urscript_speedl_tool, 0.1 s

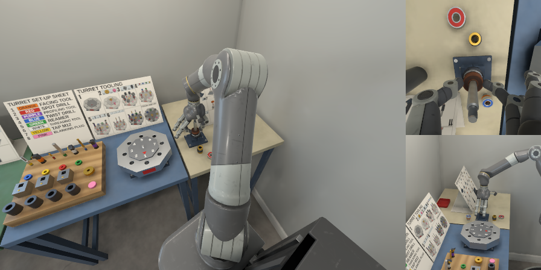R -44 641 657, 0 100 0, -95 0 -30, 40, tips 0 -34 175, 30 112 167, 0 30 178, -30 113 167. Base. Head -37 46. Camera 1584, 0 72 69, 100 0 0

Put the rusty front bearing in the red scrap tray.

speedl(in_tool([0.000, 0.000, -0.086, 0.00, 0.00, 0.00]), a=5)
rq_move(212)
set_thumb([0.000, 0.000, 0.000])
set_index([0.000, -0.024, 0.019])
set_middle([0.000, 0.000, 0.000])
set_ring([0.000, -0.023, 0.017])
set_base([0.000, 0.000, 0.00])
set_head([0.00, 0.00])
